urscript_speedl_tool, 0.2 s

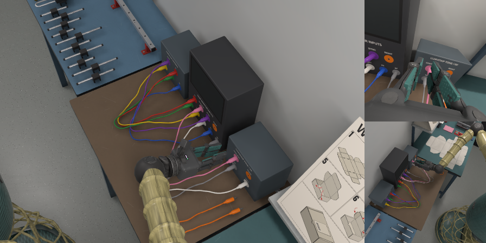R 106 1197 676, 85 31 42, 44 0 -90, 22. Camera 1333, 0 83 55, 100 0 0

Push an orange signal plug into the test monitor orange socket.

speedl(in_tool([-0.054, 0.218, 0.000, -0.05, 0.00, 0.03]), a=5)
rq_move(205)
